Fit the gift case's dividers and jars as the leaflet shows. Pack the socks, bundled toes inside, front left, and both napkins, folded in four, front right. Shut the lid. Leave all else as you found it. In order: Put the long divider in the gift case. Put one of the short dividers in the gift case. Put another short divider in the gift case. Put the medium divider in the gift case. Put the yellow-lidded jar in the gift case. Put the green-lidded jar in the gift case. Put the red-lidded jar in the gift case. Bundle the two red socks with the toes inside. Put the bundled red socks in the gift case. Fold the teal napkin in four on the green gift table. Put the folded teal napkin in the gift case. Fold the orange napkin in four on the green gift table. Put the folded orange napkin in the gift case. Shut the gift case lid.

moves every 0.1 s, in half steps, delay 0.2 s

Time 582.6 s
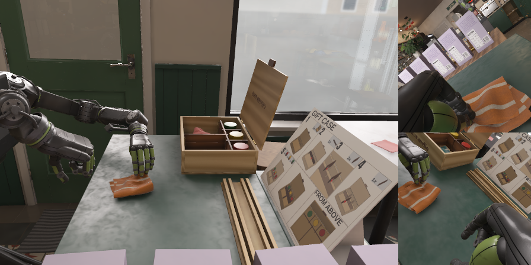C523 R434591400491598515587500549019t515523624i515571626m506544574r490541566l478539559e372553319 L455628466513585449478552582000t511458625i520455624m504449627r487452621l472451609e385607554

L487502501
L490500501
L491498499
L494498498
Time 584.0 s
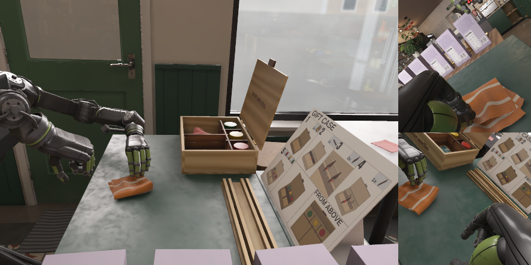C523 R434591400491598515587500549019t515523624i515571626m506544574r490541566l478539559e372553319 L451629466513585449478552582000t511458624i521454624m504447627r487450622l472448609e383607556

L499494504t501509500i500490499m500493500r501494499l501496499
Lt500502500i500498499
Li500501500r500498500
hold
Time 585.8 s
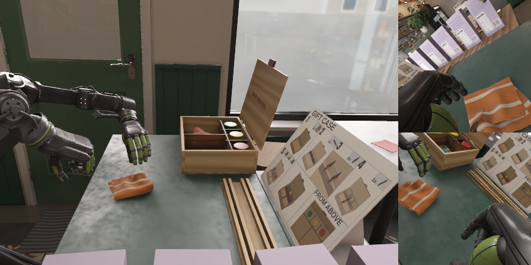C523 R434590400491598515587500549019t515523624i515571626m506544574r490541566l478539559e372553319 L451619472517592465458539582072t515497625i521410626m504410625r487409622l472408608e382595563

L494488491510474507500
L495488490510472507500l500501501
L495490490507472507500
L496492488507472507500
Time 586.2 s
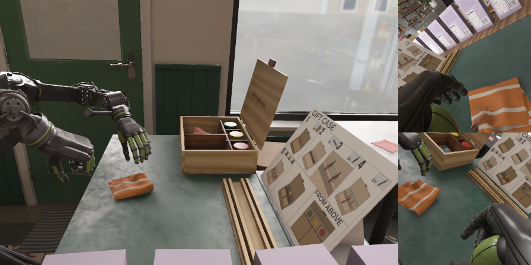C523 R434591400491598515587500549019t515523624i515571626m506544574r490541566l478539559e372553319 L450617471519595476441530575072t515497625i521410626m504410625r487409622l472409608e385590563

L496492488507472507500l500499500
L494492487506472506500
L495494490506472506500
L495496490504472505500
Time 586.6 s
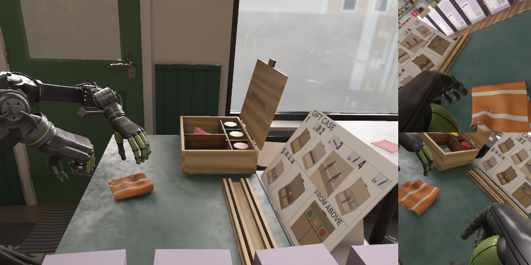C523 R434591400491598515587500549019t515523624i515571626m506544574r490541566l478539559e372553319 L449616468518597485425523562072t515497625i521410626m504410625r487409622l472409609e390590559

L495496490504472505500
L497496491503474507500
L498496489501474506500
L497500491501472506500
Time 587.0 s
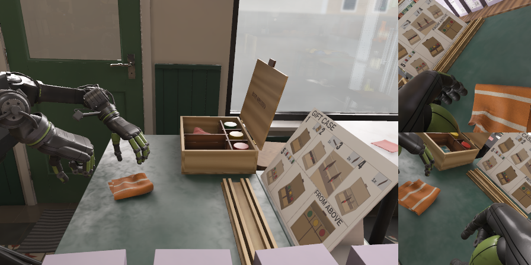C523 R434591400491598515587500549019t515523624i515571626m506544574r490541566l478539559e372553319 L449615466516598492412518545072t515497625i521410626m504410625r487409622l472409609e395590553

L497500491501472506500
L497500491501474506500
L497500491501474506500
L498500492501472506500e523496465
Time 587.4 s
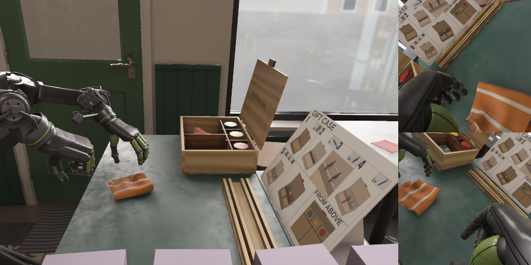C523 R434591400491598515587500549019t515523624i515571626m506544574r490541566l478539559e372553319 L448615464512599496404513525072t515497625i521410626m504410625r487409622l472409609e401591546

L498500492501472506500
L497502491501472506500
L497504491501472506500
L498504492499472504500
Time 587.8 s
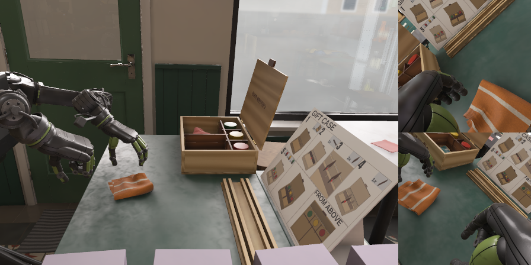C523 R434591400491598515587500549019t515523624i515571626m506544574r490541566l478539559e372553319 L448616461508600499400508505072t515497625i521410626m504410625r487409622l472409609e406590538

L498504492499474504500e517486470
L497506491499474504500e519472472
L498504492499472504500e517472470
L498506492499474504500e515472474
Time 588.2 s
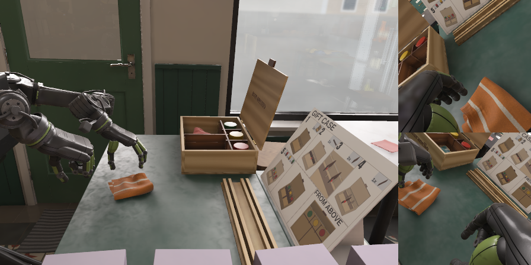C523 R434591400491598515587500549019t515523624i515571626m506544574r490541566l478539559e372553319 L448617459505600500401505483072t515497625i521410626m504410625r487409622l472409609e409590530

L499506494499478504500e513474477
L498502496499484504500e508484484
L498500499499488502500e506486487
hold
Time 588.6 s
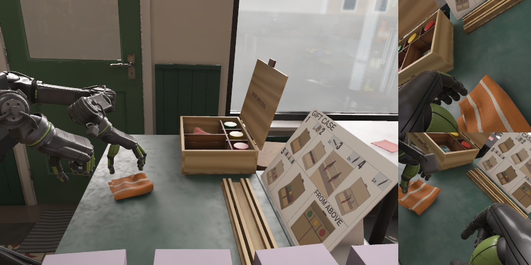C523 R434591400491598515587500549019t515523624i515571626m506544574r490541566l478539559e372553319 L448619457501600500406501465072t515497625i521410626m504410625r487409622l472409609e413584525

hold
hold
hold
L500500500t500501500i500499500r500502500l500501500e501492498
L503504499t500496500i500501500m500501500e502486501
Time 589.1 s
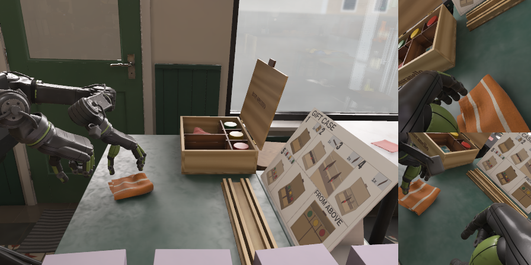C523 R434591400491598515587500549019t515523624i515571626m506544574r490541566l478539559e372553319 L448619457500600500408500462072t515497625i521410626m504410625r487409622l472409609e413582523

L507510500t500498500i500502500l500499500e502488497
L509516501t500495500m500502500e501494498
L507518500t499500500m500501500
L507520500t500495500i500502500m500502500
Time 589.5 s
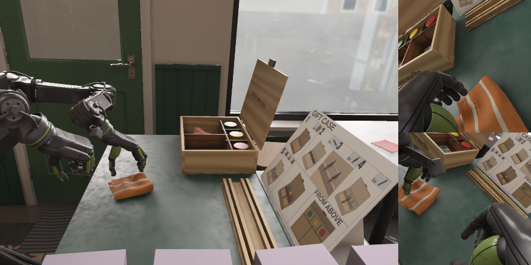C523 R434591400491598515587500549019t515523624i515571626m506544574r490541566l478539559e372553319 L449621457500600500408500462069t515495625i521411626m504411625r487411622l473412610e414580523

L504522501t500502500i500501500m501500500
L502522501m500499500
L500522500i500499500m500499500
L500520500
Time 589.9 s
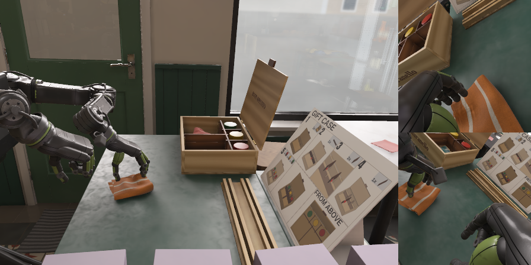C523 R434591400491598515587500549019t515523624i515571626m506544574r490541566l478539559e372553319 L451626457500600500407500462065t515492625i521412626m504412625r487411622l473410609e414581523

L499514502
L497508501
hold
L499500502
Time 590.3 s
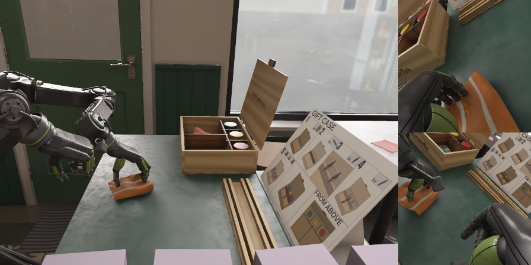C523 R434591400491598515587500549019t515523624i515571626m506544574r490541566l478539559e372553319 L451630456500600500407500462068t515495625i521412626m504411625r487411622l473410609e413584523

hold
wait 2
L496500502
L497504501
L499506502
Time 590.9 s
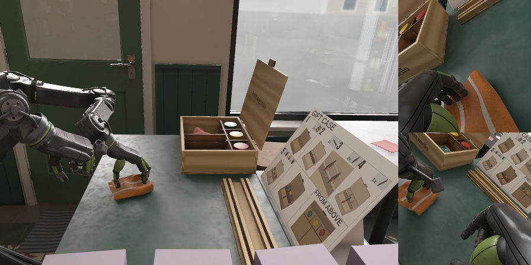C523 R434591400491598515587500549019t515523624i515571626m506544574r490541566l478539559e372553319 L451631456500600500407500462068t515495625i521412626m504411625r487411622l473410609e413584523

L499506502r500504500l500502500
L499506502t500495500i500502500m500502500r500505500l500504500
L499506502t500491500i500504500m500503500
L499508502t500490500i500505500m500503500r500503500l499500499
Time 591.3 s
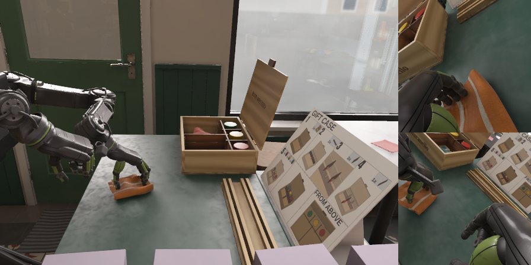C523 R434591400491598515587500549019t515523624i515571626m506544574r490541566l478539559e372553319 L451633456500600500407500462068t515495625i521412626m504412625r487412622l473411609e413585523

L498508503t500494500m500503500r500504500l499500498
L498508503m500503500r500504500l499501498
Lt501497500r500504500l499502498
Li500501500m500502500l499501499
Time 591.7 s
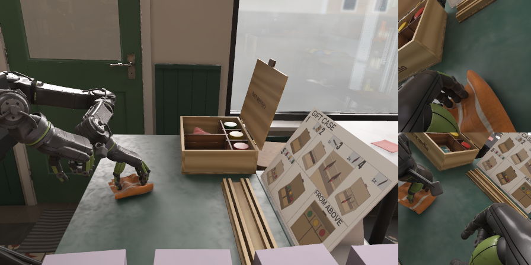C523 R434591400491598515587500549019t515523624i515571626m506544574r490541566l478539559e372553319 L451633456500600500407500462059t515490625i521416626m504415625r488417622l473417611e413586523

Lt500498500r500502500l500501500
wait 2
L498506503502500501500t501494500i500502500m500502500
L498506503501500503500t501488499i500505499m500504499
Lt501481498i500509499m500506499r500501500l500501500
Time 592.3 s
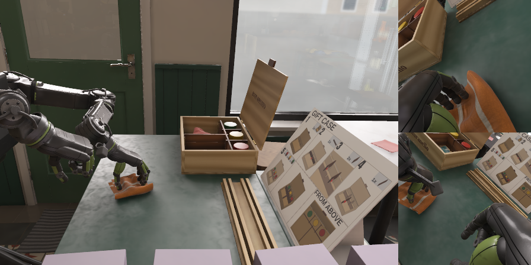C523 R434591400491598515587500549019t515523624i515571626m506544574r490541566l478539559e372553319 L451633456500600500407500462058t515490625i521417626m504417625r488422622l473420609e413586523

L498508503499500502500t501482497i500510499m500507499r500503500l500503500
Lt501486498i500509500m500507500r500506500l500505500
L497506501t501490498i500509499m500507500r500507500l500507500
Lt500493499i499508499m500506500r500507500l500507500
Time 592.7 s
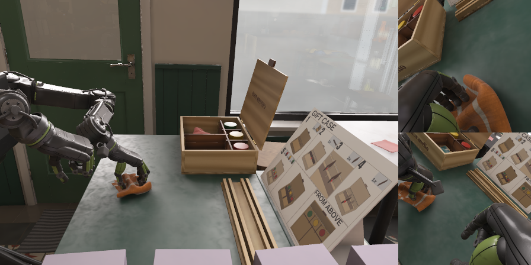C523 R434591400491598515587500549019t515523624i515571626m506544574r490541566l478539559e372553319 L451634456499600499408499462036t515474623i521424625m504423624r488423622l472421609e413586523

Lt500494499i500508499m500506500r500506500l500506500
L494506501t500495499i500506499m500505500r500505500l500505500
L494508501t500495499i500506499m500505500r500504500l500504500
Lt500496499i500505500m500504500r500504500l500504500
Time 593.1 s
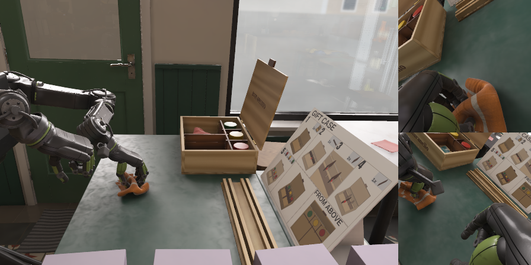C523 R434591400491598515587500549019t515523624i515571626m506544574r490541566l478539559e372553319 L452634456499600499408499462017t516464621i521433624m504431624r488432622l472430609e413586523

Lt500496499i500505500m500503500r500503500
Lt500496499m500503500r500503500l500503500
Lt500495499i500504499m500503500r500503500l500503500
Li500505499m500503500r500503500
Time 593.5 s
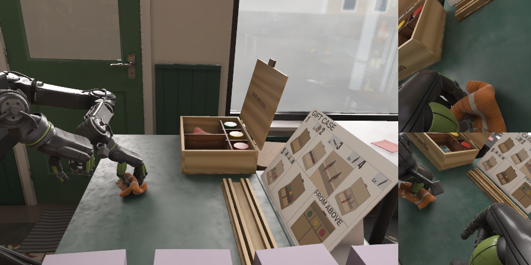C523 R434591400491598515587500549019t515523624i515571626m506544574r490541566l478539559e372553319 L451634456499600499408499462009t516461621i521438624m504436624r488437622l472435609e413586523

Lt500495499m500503500l500502500
Lr500502500
Lt501494499i499505499m500502500r500502500l500502500
Lt501494498i499506499m500503500
Lt500493498r500502500l500502500
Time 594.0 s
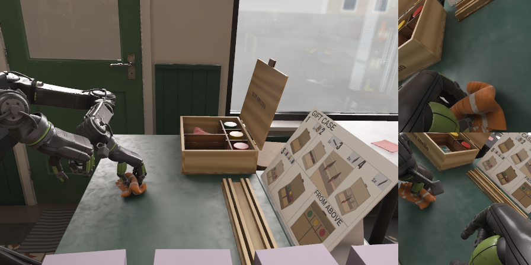C523 R434591400491598515587500549019t515523624i515571626m506544574r490541566l478539559e372553319 L451634456499600499408499462006t516460621i521439624m504439624r488440622l472438609e413586523

L496508502i500507498m500503499r500502500
Lm500503499
Lt501492497i500507498r500502500l501501500
hold
L496506502
hold
L496508502i500508498
Lm500503499l500501500
hold
Lr500501499
hold
L496504502
L496496502r500501500
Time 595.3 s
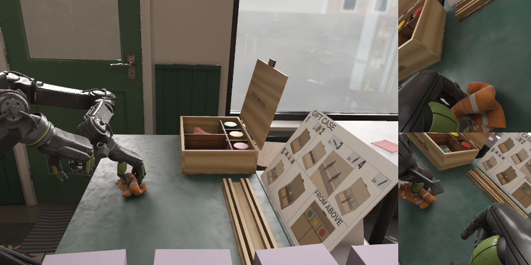C523 R434591400491598515587500549019t515523624i515571626m506544574r490541566l478539559e372553319 L451634456499600499408499462003t516459622i521440625m504442624r488444622l473442609e413586523

L497482501
L497464501t500492497
L498450503501502498500l500501500
L503442507m500502500
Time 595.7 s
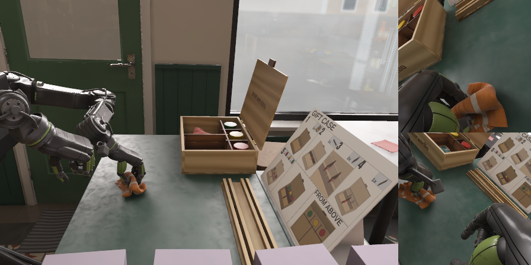C523 R434591400491598515587500549019t515523624i515571626m506544574r490541566l478539559e372553319 L451632456498600499408498462002t516459621i521441624m504442624r487444622l473442609e413586523

L507440512502504501500r500501500e504462505
L512440515500506500500i500507498e502446511
L515446517500506500500t500491497m500502499e499444521
L517450521500506500500e497456515
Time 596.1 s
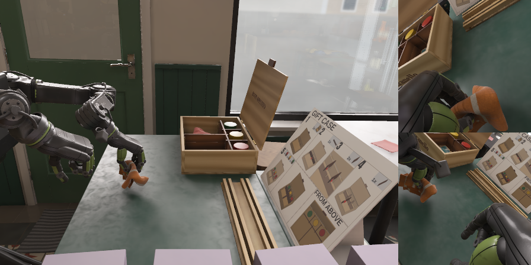C523 R434591400491598515587500549019t515523624i515571626m506544574r490541566l478539559e372553319 L452621457499600500407499464002t516459621i521441624m504443624r487444622l473443609e414579524

L519456522500506500500m500503499r500501500
L526458526500506500500i499508498l500501500
L531460530500506500500r500502500
L536462533498506499500t500490497
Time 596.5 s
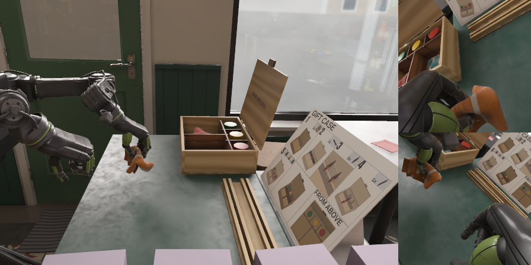C523 R434590400491598515587500549019t515523624i515571626m506544574r490541566l478539559e372553319 L456610461499600501405499468002t517459622i521441625m504443624r487445622l473443609e413570528

L539466535498506499500m501503499
L541470536500506500500i500508497l500501500
L543474537500506500500t500489496i500509497m500504499r500502499
L543480537500506500500
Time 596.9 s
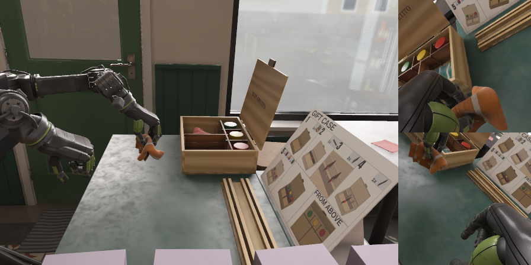C523 R434591400491598515587500549019t515523624i515571626m506544574r490541566l478539559e372553319 L465602468499600500404499473001t516459622i521441625m504443624r487446622l473444609e411566532

L540486538499506497500l500501500
L539492540499506497500
L539496540500506500500t500488496
L540496538500506500500i499510497
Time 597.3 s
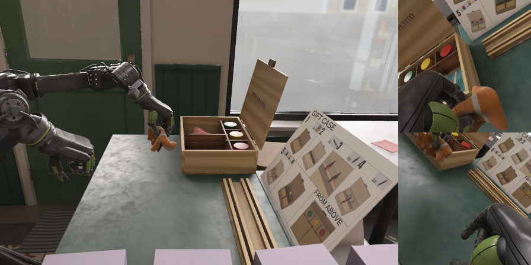C523 R434591400491598515587500549019t515523624i515571626m506544574r490541566l478539559e372554319 L474598476499600500403499477001t517459623i521442625m504444625r487447622l472445609e410565534

L541496539
L542496542498504499500m501504498r500502500l500501500
L542496542498506499500t500487495i499511496m501505498
L542496542501506498500
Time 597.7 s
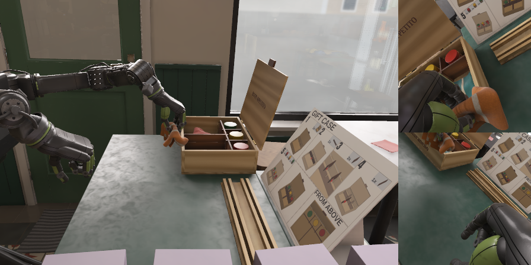C523 R434591400491598515587500549019t515523624i515571626m506544574r490541566l478539559e372554319 L484597484498600500402499481001t517459623i521441626m504444625r487447622l472446609e410565536

L540496541501506498500
L540496538
L541500536500504500500
L544506536
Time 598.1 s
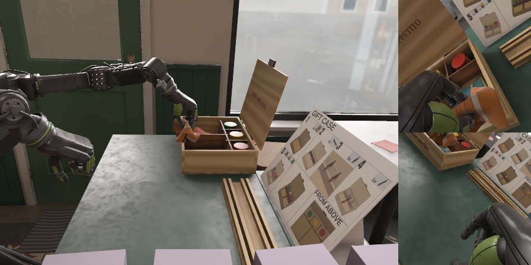C523 R434591400491598515587500549019t515523624i515571626m506544574r490541566l478539559e372554319 L494597493499600500401499486001t517459623i521441626m504444625r487448622l472447609e410566535

L543514537499502497500
L540524533499502497500
L534532529
L521538519
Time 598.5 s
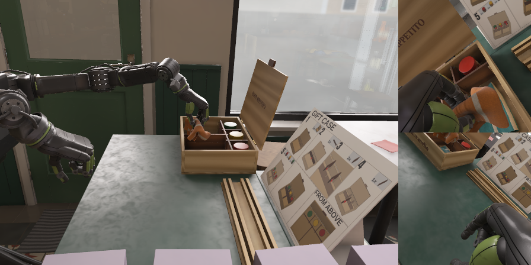C523 R434591400491598515587500549019t515523624i515571626m506544574r490541566l478539559e372554319 L504599501499600500401499488001t517459623i521441626m504444625r487448622l472447609e412566530

L511540509
L504544505501500498500
L501540503
L499530502
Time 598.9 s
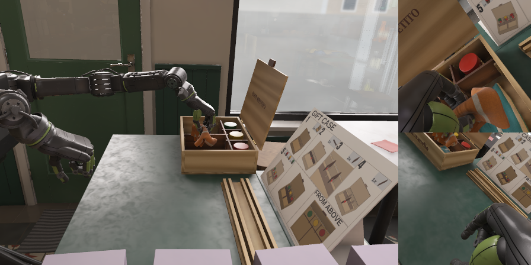C523 R434591400491598515587500549019t515523624i515571626m506544574r490541566l478539559e372554319 L510607505499600500401499489001t517459623i521441626m504444625r487448622l472447609e413569526

L499516502
hold
hold
hold
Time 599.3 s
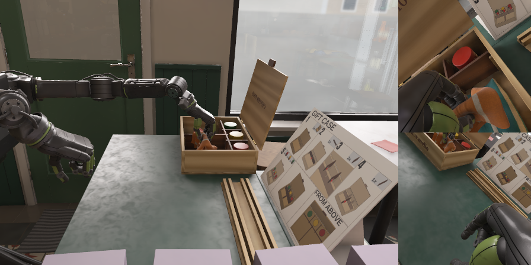C523 R434591400491598515587500549019t515523624i515571626m506544574r490541566l478539559e372554319 L510614505499600501401499489001t517459623i521441626m504444625r487448622l472447609e413573526

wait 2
L494498501
L492500502
L491504503
L489506502
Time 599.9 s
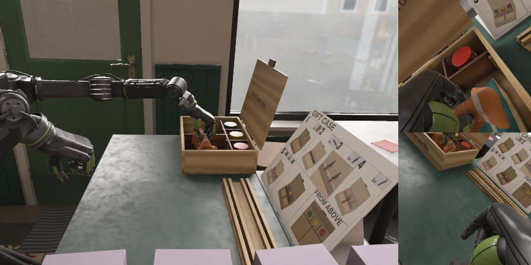C523 R434591400491598515587500549019t515523624i515571626m506544574r490541566l478539559e372554319 L510615505499600501401500489001t517459623i521441626m504444625r487448622l472447609e413573527

L487508501e496500514
L488510500
L492510502
L494512501
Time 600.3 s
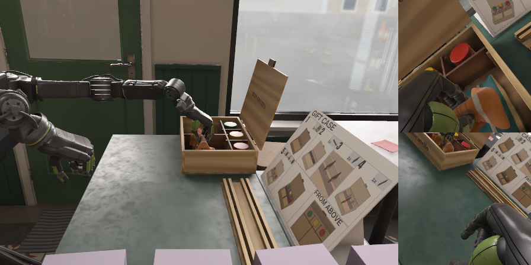C523 R434591400491598515587500549019t515523624i515571626m506544574r490541566l478539559e372554319 L508617505499600501401499489001t517459623i521441626m504444625r487448622l472447609e412574530

L497512501
L500512500
L502512501
L503510502
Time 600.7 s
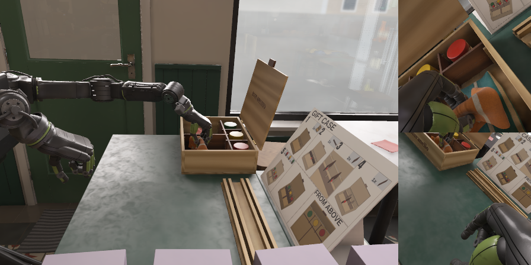C523 R434591400491598515587500549019t515523624i515571626m506544574r490541566l478539559e372554319 L507619505499600501401500489001t517459623i521441626m504444625r487448622l472447609e412576531

L505508503
L508506503
L511506502
L512506500
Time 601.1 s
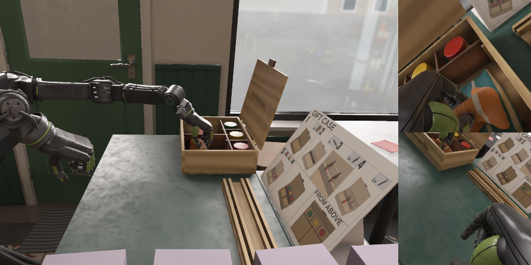C523 R434591400491598515587500549019t515523624i515571626m506544574r490541566l478539559e372554319 L508622505499600501401499489001t517459623i521441626m504444625r487448622l472447609e412577529

L512506500
L512506503
L512506503
L512504503
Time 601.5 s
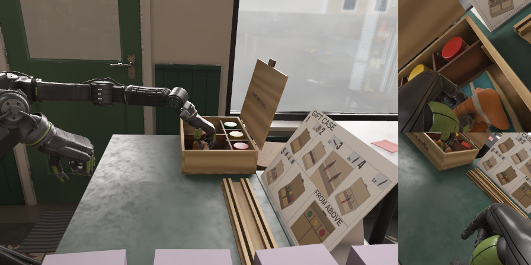C523 R434591400491598515587500549019t515523624i515571626m506544574r490541566l478539559e372554319 L511624505499600500401499489001t517459623i521441626m504444625r487448622l472447609e414577525

L511506502
L509508501
L503508502
L501508503
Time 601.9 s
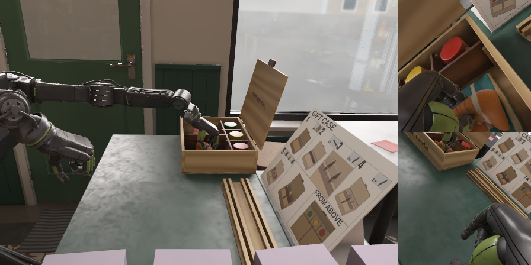C523 R434591400491598515587500549019t515523624i515571626m506544574r490541566l478539559e372554319 L514626506499600501401499489001t517459623i521441626m504444625r487448622l472447609e415577518

L496512502
L493512500
L491510503
L490508501
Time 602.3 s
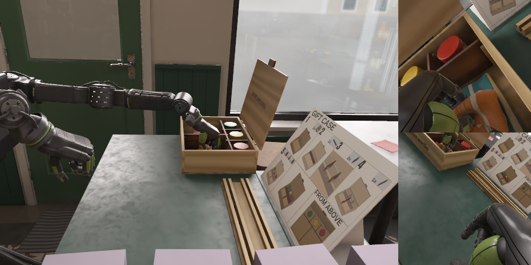C523 R434591400491598515587500549019t515523624i515571626m506544574r490541566l478539559e372554319 L516628506499600500401500489001t517459623i521441626m504444625r487448622l472447609e416578515

L490506501
L492504502
hold
hold
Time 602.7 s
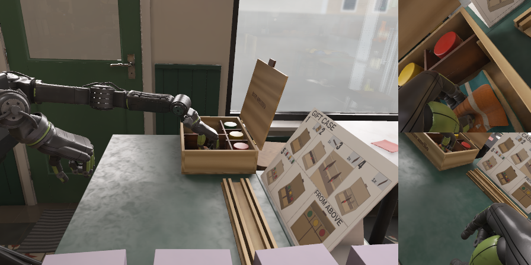C523 R434591400491598515587500549019t515523624i515571626m506544574r490541566l478539559e372554319 L514630506500600501401500489001t517459623i521441626m504444625r487448622l472447609e415579519

hold
L496502502501500498500t500490496i500509497m500503499r501500500l500499500
L499500502501500496500t499500499i500501499m500496500r500493500l499492501
L499500502500500493500t498512501i500492499m500489500r500486500l500489501
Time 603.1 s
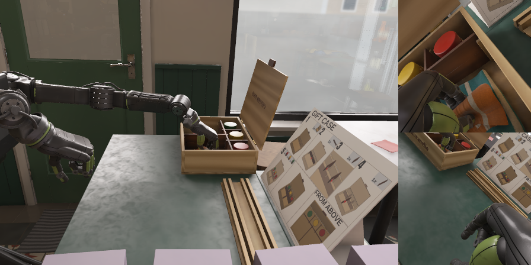C523 R434591400491598515587500549019t515523624i515571626m506544574r490541566l478539559e372554319 L514630505500600501401500489001t517459623i521441626m504444625r487448622l472447609e415580519

L499502502501500491500t498516502i500489500m500487501r500489500l500487500
L501500503500500493500t499517501i500490500m500491500r500491499
Lt500513501i500496500m500496500r500494500l501492499
L501500503t500510500r500496500
